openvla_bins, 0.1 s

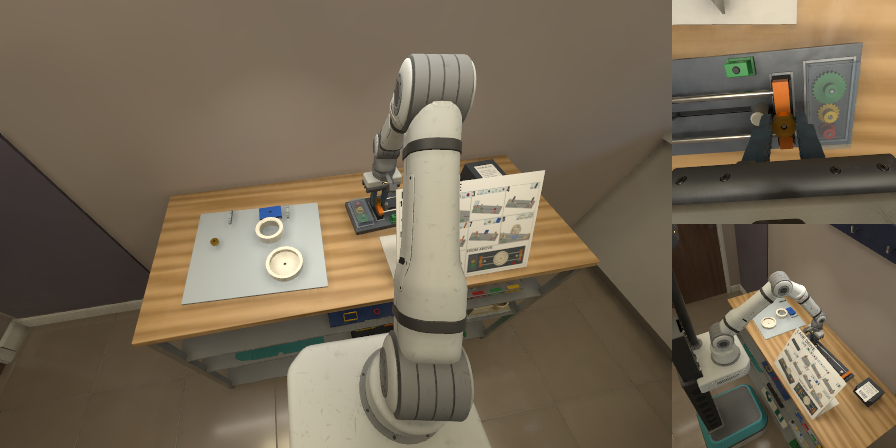R 143 -78 939, 0 62 79, -97 21 -16, 24. Base. Head -9 52. Camera 763, 0 -62 -78

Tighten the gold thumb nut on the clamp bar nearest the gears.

128 128 128 128 128 128 91 128 128 128 128 128
